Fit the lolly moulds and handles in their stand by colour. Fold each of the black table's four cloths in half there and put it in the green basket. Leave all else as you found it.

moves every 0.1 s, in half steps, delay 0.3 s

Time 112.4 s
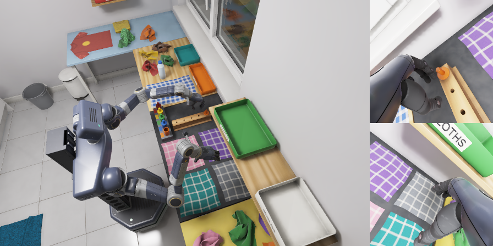C555 R507767372500600500596500529096t515488623i521606624m504606625r487607622l472604602e465779324 L502796485499600499404499471036t515479624i524428625m506428625r490460566l479461560e402770496

L516554505
L502554504
L496550502
L496542500
L498526500
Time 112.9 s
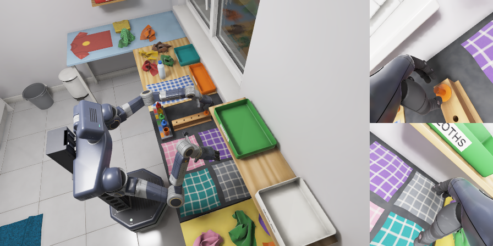C555 R507766372500600500596500529096t515488623i521606624m504606625r487607622l472604602e465779324 L516806487500600500404500471036t515479624i524428625m506428625r490460566l479461560e414769487

hold
hold
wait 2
L498498498t500498500i500503500m500502500
Lt500496500i500505500m500505500
Lt500496500i500505500
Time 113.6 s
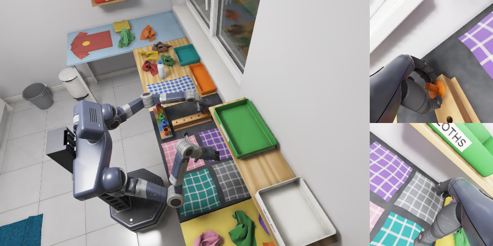C555 R507766372500600500596500529096t515488623i521606624m504606625r487607622l472604602e465779324 L516814487500600500404500471036t515479624i524428625m506428625r490460566l479461560e413774487

Lt500496500i500505500m500505500
Lt500496500i500505500m500505500
Lt500496500i500505500m500505500
Lt500496500i500506500m500505500
Lt500496500i500506500m500505500
Lt500496500i500506500m500505500
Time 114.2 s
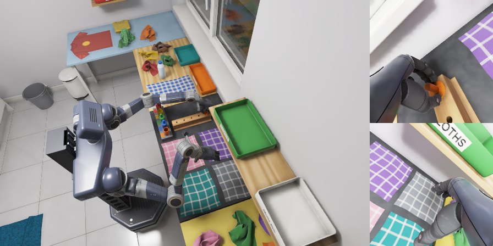C555 R507766372500600500596500529096t515488623i521606624m504606625r487607622l472604602e465779324 L516814487500600500404500471022t515473624i524436626m506435625r490460566l479461560e413774487

Lt500496500i500506500m500505500
Lt500496500i500506500m500505500
Lt500501500i500506500m500500499
Lt500496499i499502499m500502499
Lt500491497i499502498m500504498r500499498l500500498
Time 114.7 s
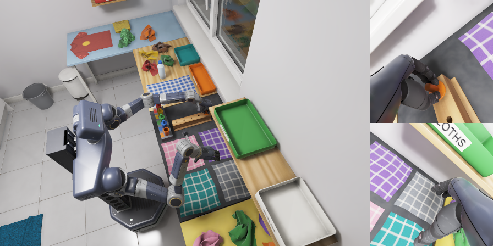C555 R507766372500600500596500529096t515488623i521606624m504606625r487607622l472604602e465779324 L516814487500600500404500471011t515468624i524443626m506441626r490460566l479461560e413774487

Lm500503499r500500497l501500497
Lt501491498i499503499m499504499
Lr500500497l501500497
Li499504499m499505498r500500497
Lm500505498l500500498
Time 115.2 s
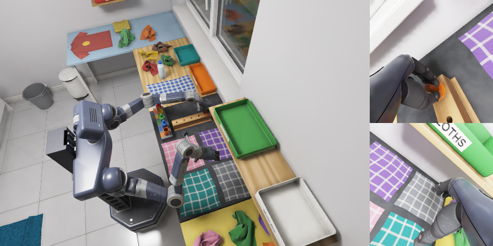C555 R507766372500600500596500529096t515488623i521606624m504606625r487607622l472604602e465779324 L516814487500600500404500471008t515467624i524445625m507442625r491460564l479461558e413774487

Lr499500497l500500498
L498486500
L498472500
L498458498t500492498r500499499l500499499
L498448496
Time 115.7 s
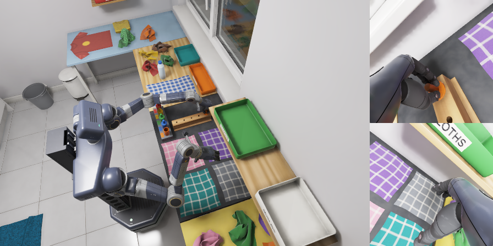C555 R507766372500600500596500529096t515488623i521606624m504606625r487607622l472604602e465779324 L516813487500600500404500471008t516467624i524446626m506442626r490460560l479461554e413774487

L498436498e510460502
L496430498r500499499l500499499e510456502
L484428493
L469432483
L447452473
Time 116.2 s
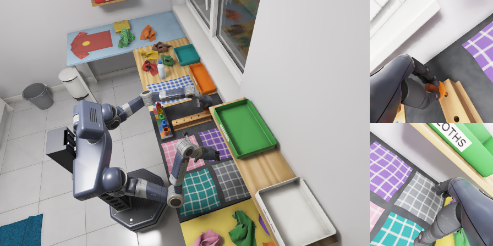C555 R507766372500600500596500529096t515488623i521606624m504606625r487607622l472604602e465779324 L516802487500600500404500471008t516467624i524446626m506442626r490459558l478460553e414768488

L424476462m500505498r500499499
L414494456t500490497i499504498l500499499e454518532
L412502452i499505498m500506497e453518528
L411502450r499499499e455518524
L412502452t500490497
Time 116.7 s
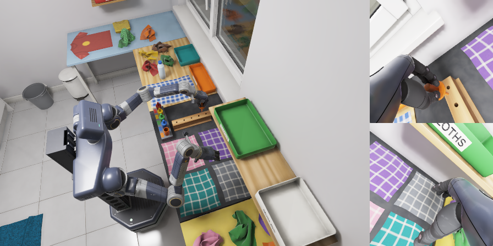C555 R507767372500600500596501529096t515488623i521606624m504606625r487607622l472604602e465779324 L505788482501600501404501471008t516467624i524446626m506442626r490459557l478459552e408764493

L412504452i499504499
L412504452
L410502452e467510512
L409502450e469506512
L411502450e476508507
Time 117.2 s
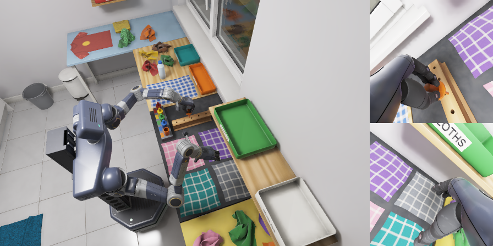C555 R507766372500600500596501529096t515488623i521606624m504606625r487607622l472604602e465779324 L482788469501600501404501470007t515467624i524446625m507443625r490457556l478458551e395770500

L412502452e482510503
L416502454e480494507
L420502456e475460515
L434502465e475446517
L455502474e487464511
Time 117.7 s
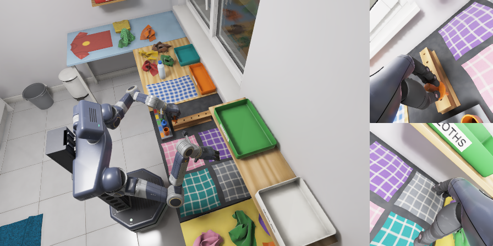C555 R507766372500600500596501529096t515488623i521606624m504606625r487607622l472604602e465779324 L455789455501600501404501470007t515467624i524446626m507442625r489457556l478458551e386772503

L475500485
hold
hold
hold
L500516498
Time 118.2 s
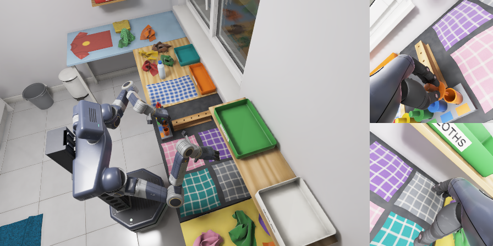C555 R507766372500600500596500529096t515488623i521606624m504606625r487607622l472604602e465779324 L443789448501600500404501471007t515467624i524446626m507442625r489457556l478458551e382765506

L500534498
L498542498502500500500
L498544498
L498544498
L498540498e484520499
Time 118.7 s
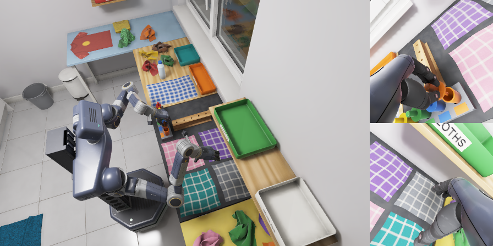C555 R507766372500600500596500529096t515488623i521606624m504606625r487607622l472604602e465779324 L443794448500600500404500471007t515467624i524446626m507442625r489457556l478458551e380768505

L498528498
L498516500
L498512500
L500510498
L500510498
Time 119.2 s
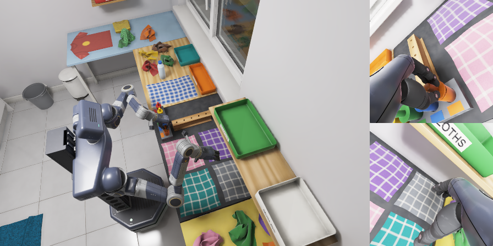C555 R507766372500600500596500529096t515488623i521606624m504606625r487607622l472604602e465779324 L443804448500600501404501471007t515467624i524446626m507442625r489457556l478458551e377773505

L498510500
hold
hold
hold
Lt500492498i500503499m500504499
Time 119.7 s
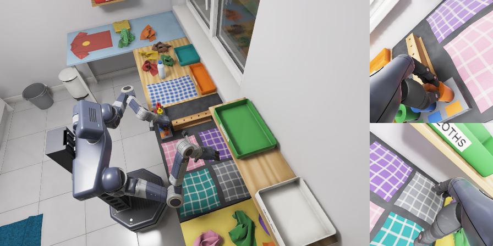C555 R507766372500600500596500529096t515488623i521606624m504606625r487607622l472604602e465779324 L443807448501600501404501471007t515467624i524447626m506443625r489457556l478458551e376775505

Lt500497500i500501500m500501500
Lt500501500i500499500m500499500
Lt500502500i500498500m500498500
Lt500504500i500496500m500497500
Lt500505500i500495500m500496500
Lt500514500i501483500m500488500r500501502l501502503
Lt500518500i501478499m500488500r500502506l500501503
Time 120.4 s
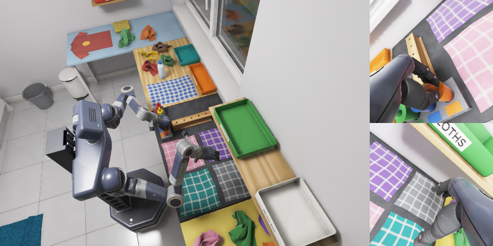C555 R507767372500600500596500529096t515488623i521606624m504606625r487607622l472604602e465779324 L443807448501600501404501471009t515468624i524446625m507441625r489457556l478458551e376775505

Lt500518500i500477499m500490500r500501504l500501504
Lt500507500i499486499m500494500
Lt500496500i499500500m500494501r500500502l501502504
Li500506501m500498500
Li500507501m500501500l501501503
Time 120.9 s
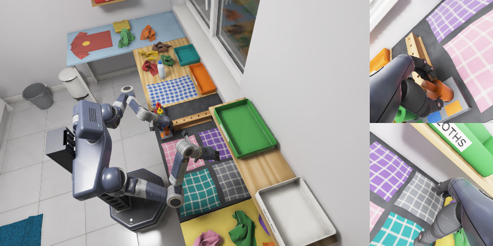C555 R507766372500600500596500529096t515488623i521606624m504606625r487607622l472604602e465779324 L443807448501600501404501471045t515486624i524422624m507429624r490459561l478459555e376775505

Lr500500502
hold
Lr500500502
Rr500499500 Lr500500502
Ri501500500m501500500r500480501l501492504 Ll500500501
Ri502500500m502500500r501448487l503463506 Lr500501501
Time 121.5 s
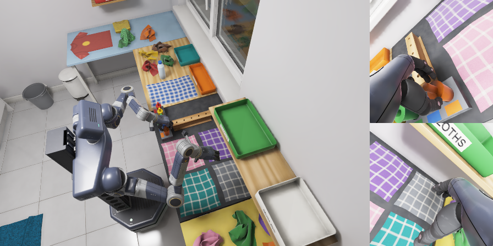C555 R507766372500600500596500529096t515488623i521606624m504606625r487607622l472604602e465779324 L443808448500600501404501471038t515480624i524427625m507427625r490459564l479461559e376775505

Rr502437457l507439486
Ri502500500r502457447l506445457
Rr502485460l504473453
Rr501498486l501496471
Rr500500498l500501491
R496502500t500503501i500497501m500497500r500500497l501500497 L498496498
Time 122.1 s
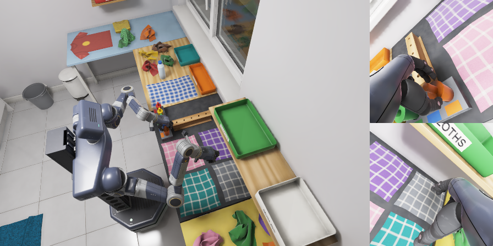C555 R507766372500600500596500529096t515488623i523605624m506606625r489541584l478543590e465779324 L443808448500600501404501471038t515480624i524427625m507427625r490460566l478461560e376775505

R482512501500496500500t500510503i500493503m500495501l500500498e495510488 L498480498
R464522502500490500500t500503501i500494501m500497500l500500499e491518478 L498460498
R450532502502488500500t500505500i500495500m500495500e485530475 L500442496
R440540507502484500500t500507499i500496499m500492499e481536473 L500438492500502500500i500499500m500499500
R430544511500480500500t500509500i500496498m500489500e478530461 L497454480500506500500t500496500i500501500m500502500r500500499l501500499
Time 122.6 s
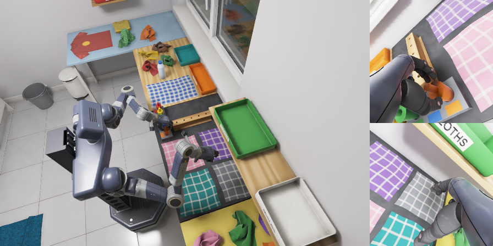C555 R506768372500600499595500530096t515491624i524603625m506604625r490540567l479539560e464780323 L443806448500600501404501470038t515480624i524427625m507427625r490460566l478461560e377774505

R423546514500476500500m501488500e477520449 L496476468500508500500t500498500m500501500r501500500l501500500
R417550516500474500500t500505500i500493499m501489500e475512443 L496494456500510500500t500497500l501500499
R415550518500474502500t500509500i500489500e477504441 L495504448500514502500t499499500i500502500m500501500r500500501l500500501
R415550520500472502500t500511500i500488500m500494500e477496443 L497508448500514500500t500497500i500501500r499500500l500500499
R417550520500472502500t500511500i500488500m500492500e477496449 L497510448498514500500t500499500i500502500m500502500l500500501
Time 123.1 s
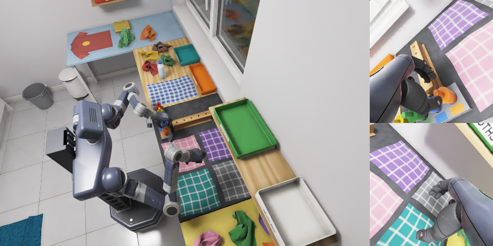C555 R489779375501600500589499546075t515502625i524592626m506591625r490540566l479539559e459787313 L443794444501600501403501474035t516478624i524428625m506428625r490460566l479461559e385767505

R419552520502474502500t500510500i500490500m500488500e474516467 L496514450498514500500t500497500i500501500l500500499
R425556518502478502500t500510500i500495500m500488500e471536485 L496520456500512500500t500501500l500500501
R441560513500484500500t500508500i500495500m500495500 L496534468500508500500t500497500i500501500m500501500l500500499
R454564510500488500500t500503500i500496500m500497500 L495550480498506500500t500501500l501500500e498522494
R468566508i500499500 L494560490e484528499
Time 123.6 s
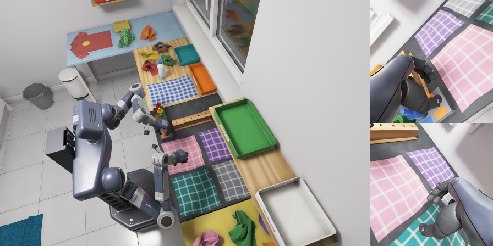C555 R467793380500600500575500566046t515515625i524576625m507578625r490540566l479539559e452788300 L442796431500600500401500487031t515476624i524430625m506430625r490460566l479461560e396766500

R478564503t501510498i500495499m499493499r500500498l500500499 L494566498e476534501
R482564501t500502500i500499500m500499500r500500499l501500500 L494568500i500499500m500499500e474534501
R486562503t500510498i500494499m500496499r500500499l500500499 L494566500e474528503
R488552503t499497500i500501500m500503500r500500501l500500501 L496554500e480524501
R490540500t499497500 L496540500
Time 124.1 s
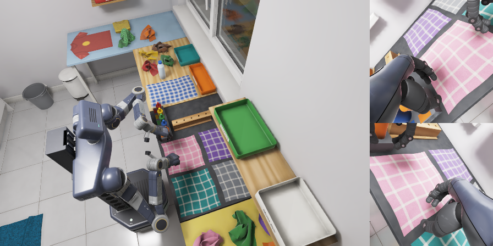C555 R455811383500600500568500573032t515523624i524571625m506569625r490540566l479539559e441801297 L441810426500600500400500491030t515476624i523431625m506431625r490460566l479461559e396773499

R494522500m500503501 L496522500
Rt500497501
hold
hold
L498500500
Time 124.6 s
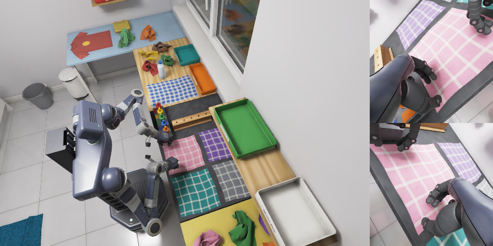C555 R453824383500600500568500573030t515525624i524569625m506570625r490540566l479539560e430808294 L441823426500600500400500491031t515476624i524430625m506430625r490460566l479461559e391779499

hold
R498498498
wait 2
R498500498
hold
L500500500
R498510500 L500510500
R498520500 L498522498
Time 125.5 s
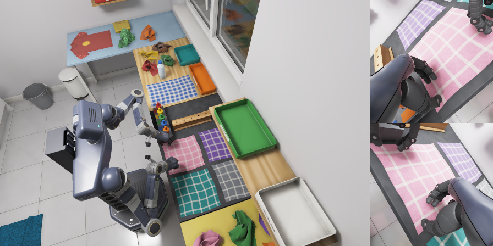C555 R453824383500600500568500573031t515523625i524570625m506570626r490540566l478539560e430808294 L440823426500600500400500491031t515476624i524430625m506430625r490460566l479461559e391779499

R498524500 L498524498
R498522500 L498522500
R498518498 L498516500
R500512498 L498510500
R498508500 L498508500
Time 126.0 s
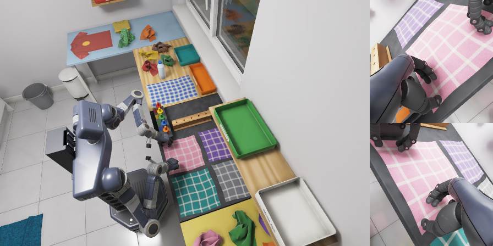C555 R453828383500600500568500573031t515523625i524570625m506570626r490540566l478539560e428809293 L441828426500600500400500491031t515476624i524430625m506430625r490460566l479461559e390781499

R498506500 L500508500
R498504500
hold
hold
R500502498 L498502498
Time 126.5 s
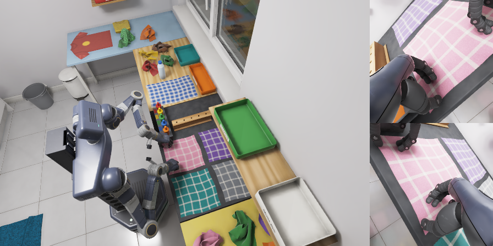C555 R453831383500600500568500573031t515523625i524570625m506570626r490540566l478539560e425809292 L441831426500600500400500491031t515476624i524430625m506430625r490460566l479461559e389782499

R500504498 L498504498
R498504498 L498504500
L498504500
Lt500497500i500501500m500501500
Lt501493499i500503500m500503500r500499498l500500498
Rt500504500i500497501m500495500 Lt501488498i500506499m500505499r500500497
